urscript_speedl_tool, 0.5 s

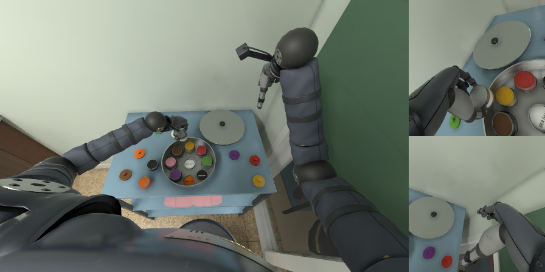R 194 347 417, 0 100 0, 27 0 96, 96, tips 15 -12 123, 21 106 124, 4 106 125, -13 107 122, -28 104 102. L -109 611 436, -1 100 1, -49 0 -87, 29, tips 15 -16 124, 15 -75 125, 6 -45 63, -10 -42 56, -22 -42 51. Base. Camera 719, 0 82 57, 100 0 0

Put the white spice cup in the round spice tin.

speedl(in_tool([0.000, 0.000, 0.000, 0.00, 0.00, 0.00]), a=5) # right
rq_move(0) # right
set_thumb([0.000, 0.000, 0.000]) # right
set_index([0.000, 0.000, 0.000]) # right
set_middle([0.000, 0.000, 0.000]) # right
set_ring([0.000, 0.000, 0.000]) # right
set_little([0.000, 0.000, 0.000]) # right
speedl(in_tool([0.148, 0.130, -0.007, 0.00, 0.00, 0.58]), a=5) # left
rq_move(219) # left
set_thumb([0.000, 0.000, 0.000]) # left
set_index([0.000, 0.000, 0.000]) # left
set_middle([0.000, 0.000, 0.000]) # left
set_ring([0.000, 0.000, 0.000]) # left
set_little([0.000, 0.000, 0.000]) # left
set_base([0.000, 0.000, 0.000])
